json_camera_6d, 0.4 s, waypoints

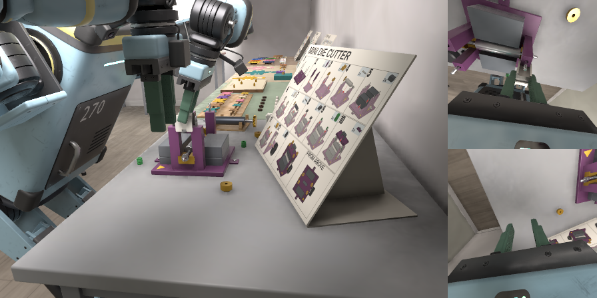R -91 -45 517, 5 94 33, 19 -33 92, 37. L -84 -74 753, -29 88 37, -18 33 -93, 26. Base. Camera 311, -4 -94 -33
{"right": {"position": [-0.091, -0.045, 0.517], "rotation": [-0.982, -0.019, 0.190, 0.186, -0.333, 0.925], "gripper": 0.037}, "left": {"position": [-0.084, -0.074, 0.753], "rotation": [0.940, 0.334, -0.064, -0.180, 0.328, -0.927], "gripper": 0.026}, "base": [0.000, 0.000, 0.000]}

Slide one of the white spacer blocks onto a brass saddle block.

{"right": {"position": [-0.090, -0.044, 0.517], "rotation": [-0.982, -0.020, 0.190, 0.186, -0.333, 0.925], "gripper": 0.037}, "left": {"position": [-0.083, -0.064, 0.756], "rotation": [0.940, 0.335, -0.064, -0.180, 0.328, -0.927], "gripper": 0.015}, "base": [0.000, 0.000, 0.000]}
